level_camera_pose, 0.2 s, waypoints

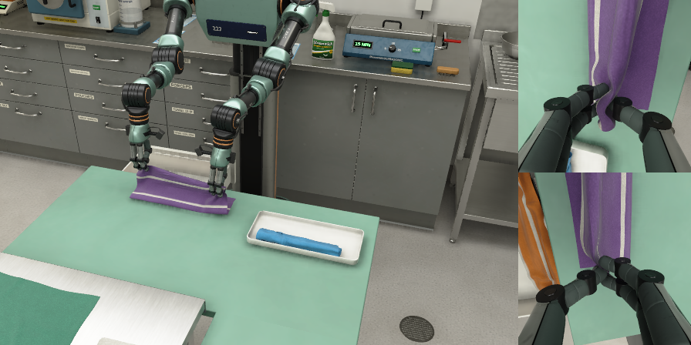R -358 940 1467, 0 99 -15, -29 -14 -95, 0, tips 0 -6 144, 12 2 147, -12 2 146. L -117 969 1375, -12 97 -19, 29 22 93, 0, tips 0 7 146, 12 -3 147, -12 -5 148. Base. Camera 1884, 1 55 84, 100 -1 0
R410735617500599485471486405000t500500500i500500500m500500500 L471742594488597481529522593000t500500500i500500500m500500500 B500500500

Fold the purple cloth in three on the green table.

R411738620502599489471490405000t500523486i500481488m500483490 L471743595489598483529519594000t500472483i500522488m500523488
